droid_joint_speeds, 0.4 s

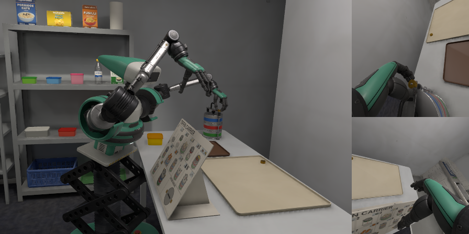R joints 129 37 -57 97 81 -115 55, 495 -136 1170, 0 0 -100, 100 0 0, 96, tips 15 -12 123, 21 106 124, 4 106 125, -13 107 122, -28 104 102. L joints 86 107 -55 73 116 -78 -42, 396 662 962, 0 0 -100, -98 19 0, 22, tips 16 -29 125, 24 -65 125, 7 -66 126, -10 -42 57, -22 -41 51. Torso joints 127. Base. Camera 867 -1206 1312, -38 90 -21, 92 39 3

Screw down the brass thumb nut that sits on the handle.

[0.00, -0.01, 0.00, -0.01, 0.00, 0.00, 0.00, 0.00, 0.000, 0.000, 0.000, 0.000, 0.000, 0.000, 0.000, 0.000, 0.000, 0.000, 0.000, 0.000, 0.000, 0.000, 0.000, -0.45, 0.43, 0.15, 0.86, -1.04, 0.53, 2.65, 0.73, -0.001, 0.006, 0.000, 0.001, -0.007, 0.001, 0.000, -0.006, -0.001, 0.000, 0.000, 0.000, 0.000, 0.000, 0.000, -0.001, 0.000, 0.000, 0.000]
